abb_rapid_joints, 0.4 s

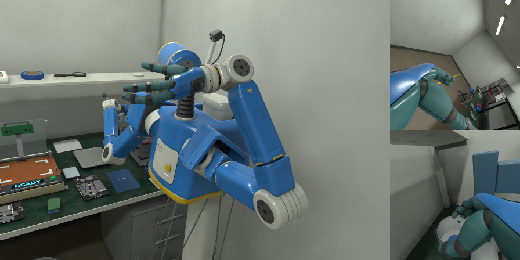R joints 18 29 100 100 -52 -69 85, -25 -826 993, -4 -76 -64, -100 2 3, 57, tips 15 12 124, 21 83 125, 4 84 125. L joints 38 94 40 119 88 -86 138, 396 307 1521, 73 -68 -1, -65 -71 26, 96, tips 15 12 123, 21 -106 124, 4 -106 125. Torso joints 619. Base. Camera 667 864 1673, -57 -73 -39, -81 57 11
T_ROB_R: MoveAbsJ [18.0,29.0,100.0,100.4,-51.6,-68.7,85.3], vmax, fine, tool0;
T_ROB_R: g_MoveTo 56.9;
T_ROB_R: Set_thumb [15.5,11.7,124.2];
T_ROB_R: Set_index [21.3,83.0,125.4];
T_ROB_R: Set_middle [3.6,84.1,124.9];
T_ROB_L: MoveAbsJ [37.7,94.3,40.0,119.5,87.6,-86.2,138.2], vmax, fine, tool0;
T_ROB_L: g_MoveTo 96.0;
T_ROB_L: Set_thumb [15.1,11.9,123.1];
T_ROB_L: Set_index [21.2,-105.6,124.3];
T_ROB_L: Set_middle [4.1,-106.2,125.3];
Set_torso [618.8];
Set_base [0.0,0.0,0.0];

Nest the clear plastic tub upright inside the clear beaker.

T_ROB_R: MoveAbsJ [10.5,42.4,104.9,73.2,-51.4,-58.5,94.0], vmax, fine, tool0;
T_ROB_R: g_MoveTo 42.0;
T_ROB_R: Set_thumb [16.4,30.6,121.5];
T_ROB_R: Set_index [20.4,71.2,124.5];
T_ROB_R: Set_middle [3.8,76.2,123.9];
